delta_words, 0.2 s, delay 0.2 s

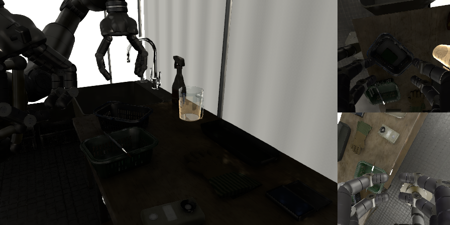R -281 229 555, 33 94 11, -53 28 -80, 25, tips 29 -25 210, 29 25 211, -29 25 211, -29 -25 211. L -195 248 1065, 4 100 -7, 95 -2 32, 106, tips 29 66 234, 29 -66 234, -29 -66 235, -29 67 235. Camera 498, 0 38 93, 100 0 0

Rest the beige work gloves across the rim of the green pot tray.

R right 0 tipaway 0 close 1t500499500i500500500m500500500r500500500 L right 16 down 4 away 14 tipnear 6 ccw 4 open 1t500500500i500500500m500500500r500500500
